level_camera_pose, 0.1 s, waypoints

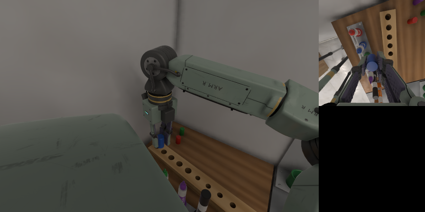R 2 345 358, 1 100 1, 82 -1 57, 23. Base. Camera 1365, 0 52 85, 100 0 0
R501586340501600501582499557023 B500500500

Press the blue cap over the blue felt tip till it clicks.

R492587335500600500582500557014
